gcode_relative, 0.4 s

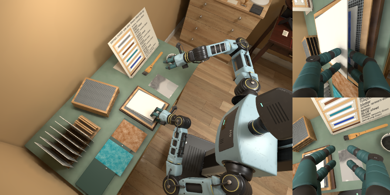R 503 -302 1051, 67 -5 -74, -38 -88 -28, 24, tips 18 -20 131, 19 20 131, -19 20 131, -19 -20 131. L 480 -28 885, 72 -21 -67, -64 18 -75, 3, tips 19 12 131, 19 -8 130, -19 -8 130, -19 12 132. Base. Camera 428 355 1853, 13 -44 -89, -93 -36 4

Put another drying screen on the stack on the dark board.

T1 G91 G1 X0.0 Y0.0 Z0.0 A0.0 B0.0 C0.0 S24.1
T2 G91 G1 X-4.5 Y1.0 Z3.6 A1.7 B4.1 C-0.4 S27.7
T2 M100 (thumb) 0.0 8.9 0.4
T2 M100 (index) 0.0 -11.2 1.3
T2 M100 (middle) 0.0 -10.5 1.1
T2 M100 (ring) 0.0 9.7 -0.1
